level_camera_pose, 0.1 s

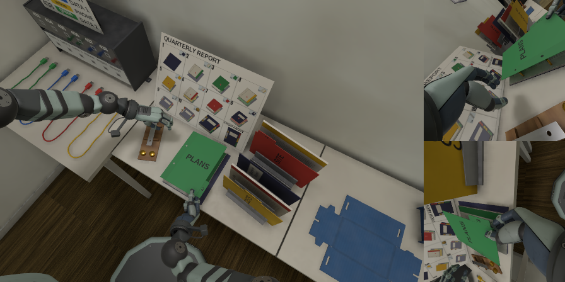R -79 775 169, -2 -1 100, 26 96 2, 0, tips 13 35 105, 20 45 105, 7 43 106, -8 36 47. L -187 744 397, 31 95 -1, -95 31 0, 30, tips 12 -18 104, 20 -61 105, 5 -61 105, -9 -34 55. Base. Camera 841, -2 91 42, 100 2 0
R480694292498499600526596502000t500500500i500500500m500500500r500500500 L453686349531595499405531500030t500500500i500500500m500500500r500500500 B500500500

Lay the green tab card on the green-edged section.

Rt499517493i498493497m498491496 L453686349531595499405531500031
